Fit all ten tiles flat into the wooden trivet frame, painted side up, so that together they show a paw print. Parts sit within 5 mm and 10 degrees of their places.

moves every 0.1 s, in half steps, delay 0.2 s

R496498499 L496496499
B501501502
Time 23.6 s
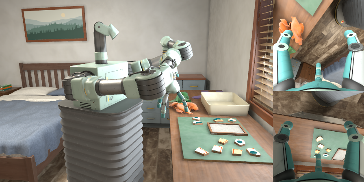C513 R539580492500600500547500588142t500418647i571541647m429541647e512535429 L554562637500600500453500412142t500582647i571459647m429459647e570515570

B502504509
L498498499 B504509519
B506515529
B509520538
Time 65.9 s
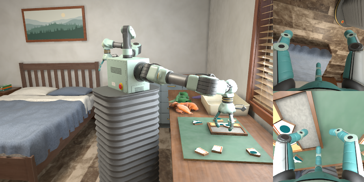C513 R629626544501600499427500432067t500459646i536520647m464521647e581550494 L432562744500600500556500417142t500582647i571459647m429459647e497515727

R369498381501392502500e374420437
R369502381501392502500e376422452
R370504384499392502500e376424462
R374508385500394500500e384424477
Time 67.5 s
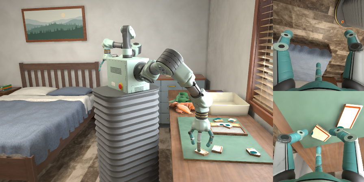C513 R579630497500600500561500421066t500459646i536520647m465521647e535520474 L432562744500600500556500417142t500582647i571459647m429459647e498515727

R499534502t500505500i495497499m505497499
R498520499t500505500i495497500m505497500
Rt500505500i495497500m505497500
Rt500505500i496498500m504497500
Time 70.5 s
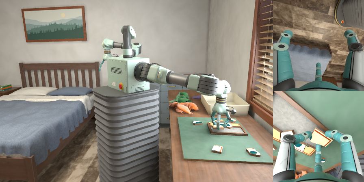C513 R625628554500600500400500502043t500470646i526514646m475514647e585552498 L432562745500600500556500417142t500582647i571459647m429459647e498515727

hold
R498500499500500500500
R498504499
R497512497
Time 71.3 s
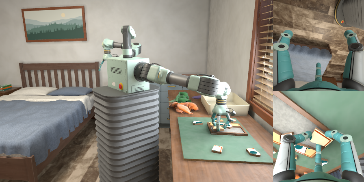C513 R626631555500600500400500504043t500470646i526514646m475514647e586553499 L432562744500600500556500417142t500582647i571459647m429459647e498515727

R495500496
hold
R497496497
hold
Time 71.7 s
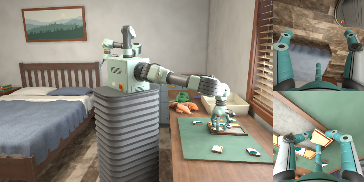C513 R625633554500600500400500504043t500470646i526514646m475514647e586554499 L432562744500600500556500417142t500582647i571459647m429459647e498515727

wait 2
Rt500504499i494498498m506498498
R498494499t500501500i498499500m502499500
Rt500499500i501500500m499500500
Rt500498500i502501500m498501500
R498492499t500497500i503502500m497502500
R499484502500502500500t500496500i504502500m496503500
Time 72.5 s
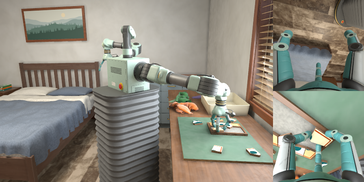C513 R625632554500600500400500504045t500470647i527515647m474515647e585554499 L432562744500600500556500417142t500582647i571459647m429459647e498515727

R511474513500512500500t500491500i508505500m491506500
R527466530500528500500t500492500
R554468560500554500500
R578470588500576500500i502502500e570518592
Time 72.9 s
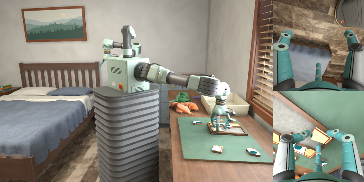C513 R625630555500600500400500506056t500464647i531517647m469518647e586553499 L432562744500600500556500417142t500582647i571459647m429459647e498515727

R595478607500592500500t500499500e580524617
R604482613500598500500
R604488613500598500500
R602494613500598500500
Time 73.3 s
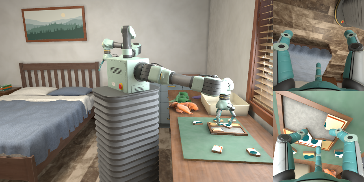C513 R636626567500600500409500541067t500459647i536521647m464521647e595556511 L432562744500600500556500417142t500582647i571459647m429459647e498515727

R599502608499596498500
R592508602501590498500
R572518580501572498500
R547526554501550498500
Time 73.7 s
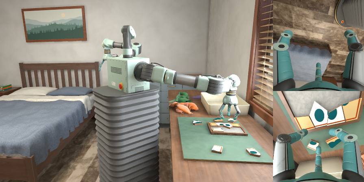C513 R654625586499600500445499583067t500458647i536521647m464521647e605560534 L432562745500600500556500417142t500582647i571459647m429459647e497515727

R524520527499528498500
hold
R502502501
hold
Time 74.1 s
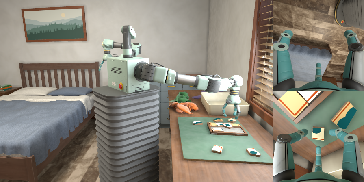C513 R663629597500600500476500597067t500458647i536521647m464521647e608563553 L432563745500600500556500417142t500582647i571459647m429459647e497515727

hold
hold
R499518498t500505500i496497500m505497500
R499534498502498501500
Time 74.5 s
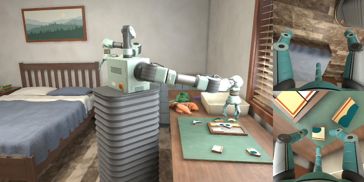C513 R664629598500600500478500598067t500458647i536521647m464521647e608563554 L432562745500600500556500417142t500582647i571459647m429459647e497515727

R497540497t500505500i496497500
R497528497t500505500i495497500m505497500
Rt500505500i495498500m505497500
R496504499t500505500i495498500m505497500
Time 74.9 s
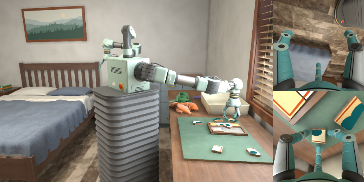C513 R664635597500600500477500597057t500464647i532518647m468518647e608565555 L432562745500600500556500417142t500582647i571459647m429459647e497515727

R498498499t500505500i495497500m505497500
Rt500505500i495497500m505497500
Rt500501499i499499499m502499499
Rt500504499i495497498m506497498
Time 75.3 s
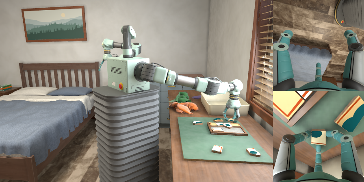C513 R664636597500600501477499597046t500470647i527516647m474515647e608566555 L432562745500600500556500417142t500582647i571459647m429459647e497515727

Rt500506498i491495497m509495497
Rm508495497
R496490499
R496476499
R493466494500492500500i493496497
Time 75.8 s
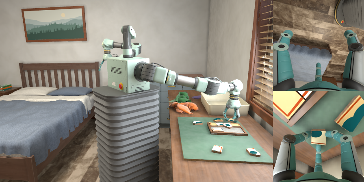C513 R664636597500600501477499597043t500470647i526515647m475515647e608566555 L432562745500600500556500417142t500582647i571459647m429459647e497515727

R485464488500478500500
R468470475500450500500
R447474459500418500500
R432478446500392500500
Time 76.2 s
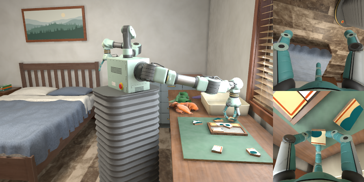C513 R663632597500600500473500596043t500470647i526515646m475514647e608564553 L432562745500600500556500417142t500582647i571459647m429459647e497515727

R423480440500380500500
R421484439500374500500
R421486441500374500500
R421490441500374500500
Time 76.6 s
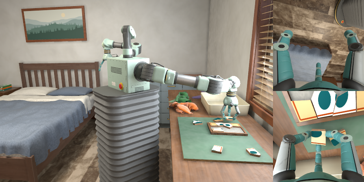C513 R654629589500600500428500570043t500470647i526515646m475514647e606561538 L432562745500600500556500417142t500582647i571459647m429459647e497515727

R421492441500374500500
R421494441499374502500
R421494441499372502500
R423498442499374502500
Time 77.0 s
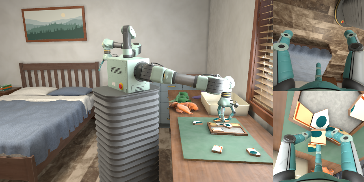C513 R642627580501600500400501505043t500470647i526515646m475514647e601557522 L432562745500600500556500417142t500582647i571459647m429459647e497515727

R425500442500378500500
R435504451500396500500
R452510464500422500500
R471510478500452500500
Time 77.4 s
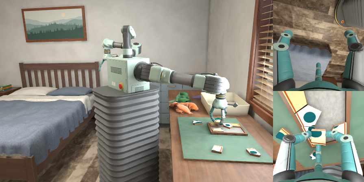C513 R629627570500600500421500438043t500470647i526515646m475514647e594553510 L432562744500600500556500417142t500582647i571459647m429459647e497515727

R484508489499476502500
hold
R496498499
hold
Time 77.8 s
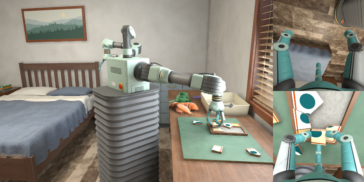C513 R623629565500600500448500414043t500470647i526515646m475514647e591553504 L432562744500600500556500417142t500582647i571459647m429459647e498515727

hold
hold
R498500499503502497500
R498504499
R498508499
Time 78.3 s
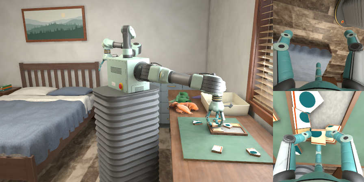C513 R623629565500600500449500414043t500470647i526515646m475514647e591553504 L432562744500600500556500417142t500582647i571459647m429459647e498515727

R498510499t500506498i494495498
R498508499
hold
R497500497501500498500
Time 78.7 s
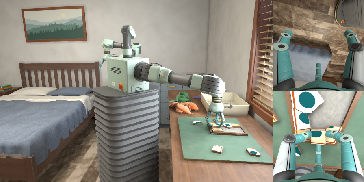C513 R623631565501600501448501414043t500470647i526514646m475514647e590553504 L432562744500600500556500417142t500582647i571459647m429459647e498515727

hold
hold
hold
hold
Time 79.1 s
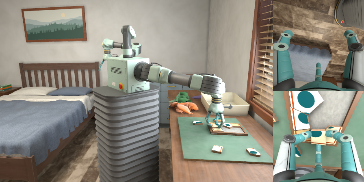C513 R623631565501600501448502414043t500470646i526514646m475514647e590553504 L432562745500600500556500417142t500582647i571459647m429459647e498515727

Rt500503499i496498499m503498499
R498496499t500501500i499500500m501500500
Rt500499500i501501500m499501500
R498494499t500497500i503501500m498501500
R498490499t500496500i503501500m497502500
R499484502500502500500t500492500i507504500m492504500
R506478514500508500500t500490500i508505500m489506500
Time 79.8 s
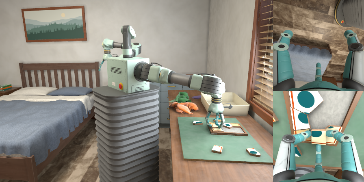C513 R623631565501600501448502414047t500468647i528516647m474515647e590553504 L432562744500600500556500417142t500582647i571459647m429459647e498515727

R516474533500518500500i507505500
R534476565499534502500
R549480594499548502500
R560488616499558502500
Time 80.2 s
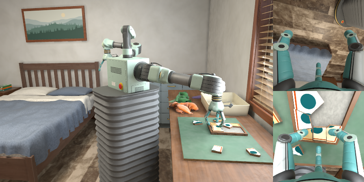C513 R624628567502600501445502416067t500458647i536520647m464521647e591553505 L432562744500600500556500417142t500582647i571459647m429459647e498515727

R562494623499562502500
R561500620500562500500
R557504611500558500500
R545512587500544500500
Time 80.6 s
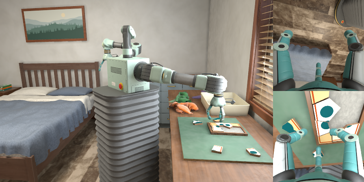C513 R633626584500600501423501436070t500457647i537521647m463522647e600556521 L432562745500600500556500417142t500582647i571459647m429459647e498515727

R529516560500530500500
R514516531500516500500
hold
hold
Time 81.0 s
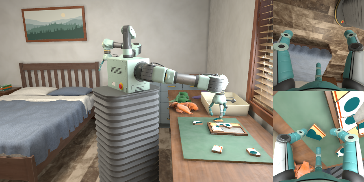C513 R641628600499600500408500460071t500457647i537521647m462522647e606559538 L432562745500600500556500417142t500582647i571459647m429459647e497515727

hold
hold
hold
hold
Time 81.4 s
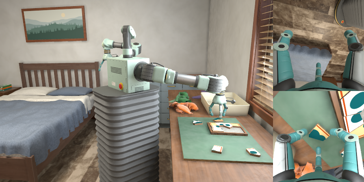C513 R641629601500600500407500463071t500457647i537521647m463522647e607560540 L432562745500600500556500417142t500582647i571459647m429459647e497515727

hold
hold
R501496498
hold
hold
R499498498
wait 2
R496518499498502499500t500505500i495497500m504497500
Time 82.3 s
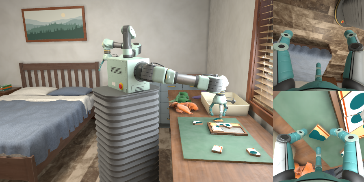C513 R642629601500600500407500463071t500457647i537521647m463522647e607560540 L432562745500600500556500417142t500582647i571459647m429459647e497515727

R496534499
R496540499t500505500m505497500
R496530499t500505500i495497500m505497500
Rt500505500i495497500m505497500
R498504499t500505500i495497500m505497500
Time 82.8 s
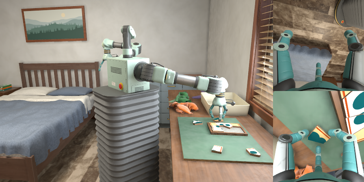C513 R641634601500600499407500463061t500462647i533519647m466519647e606562541 L432562745500600500556500417142t500582647i571459647m429459647e497515727

Rt500505500i495497500m505497500
Rt500505500i495497500m505497500
Rt500501499i499499499m502499499
Rt500504499i494497498m506497498
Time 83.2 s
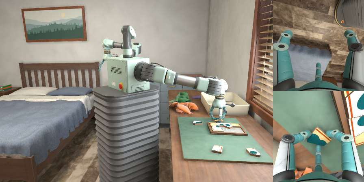C513 R641636601500600500407500463049t500468647i528516647m472516647e606563541 L432562745500600500556500417142t500582647i571459647m429459647e497515727

Rt500507498i491495497m509495497
hold
R499490498t500506498
R499476498
R497466487501502498500
R496462470501506498500
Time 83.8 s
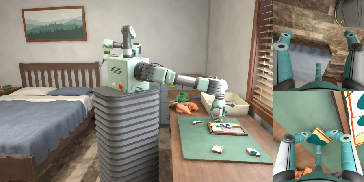C513 R641636601500600500407500463046t500469647i527515647m473516647e606563541 L432562745500600500556500417142t500582647i571459647m429459647e497515727

R495464434500512500500
R493468390502520501500
R491474357502526501500
R490480338502530501500
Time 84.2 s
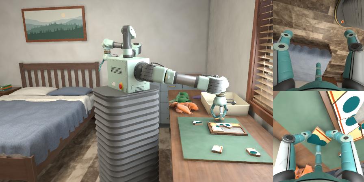C513 R641630595500600500406500467046t500469646i527515647m473516647e606561537 L432562745500600500556500417142t500582647i571459647m429459647e497515727

R490486338500532500500
R489490342499530502500
R491498365499526502500
R492508398499520502500
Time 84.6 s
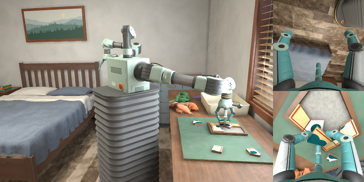C513 R640627570500600501401500483046t500469646i527515647m473516647e598557517 L432562744500600500556500417142t500582647i571459647m429459647e497515727

R496512439500512500500
hold
R498502491
hold
